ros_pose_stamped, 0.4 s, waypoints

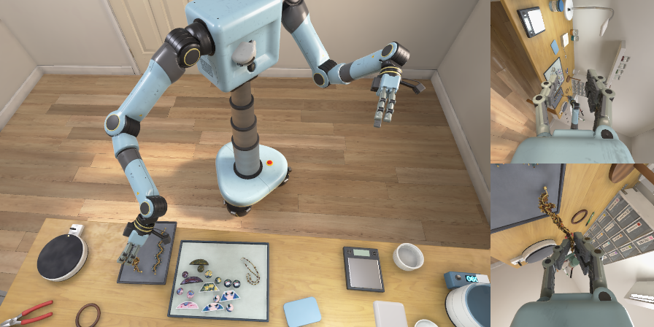R 347 -795 886, 7 -77 -63, 79 -35 50, 7. L 629 75 1159, 48 -78 -40, 21 -34 92, 51. Camera 849 -600 1840, -46 32 -83, 63 77 -6
right_pose: {position: {x: 0.3467, y: -0.7951, z: 0.8864}, orientation: {x: 0.804, y: 0.414, z: -0.163, w: 0.395}}
right_gripper: {position: 0.0069}
left_pose: {position: {x: 0.6288, y: 0.0748, z: 1.1589}, orientation: {x: 0.806, y: 0.227, z: 0.150, w: 0.526}}
left_gripper: {position: 0.0505}

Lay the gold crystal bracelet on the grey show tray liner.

right_pose: {position: {x: 0.2917, y: -0.7396, z: 0.8227}, orientation: {x: 0.813, y: 0.421, z: -0.153, w: 0.372}}
right_gripper: {position: 0.0000}
left_pose: {position: {x: 0.6287, y: 0.0747, z: 1.1590}, orientation: {x: 0.806, y: 0.226, z: 0.150, w: 0.526}}
